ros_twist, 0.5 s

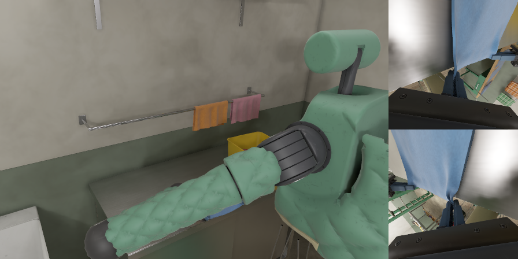R 492 -101 24, -13 65 -75, 2 -75 -66, 4. L 518 117 25, -29 -60 -75, -21 -72 66, 3. Base. Camera -270 881 948, 70 -59 -40, -64 -77 3

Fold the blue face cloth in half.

right_twist: {linear: {x: -0.001, y: -0.015, z: 0.003}, angular: {x: 0.00, y: 0.00, z: 0.00}}
right_gripper: {position: 0.020}
left_twist: {linear: {x: 0.001, y: 0.012, z: 0.002}, angular: {x: 0.00, y: 0.00, z: 0.00}}
left_gripper: {position: 0.020}
cmd_vel: {linear: {x: 0.000, y: 0.000}, angular: {z: 0.000}}
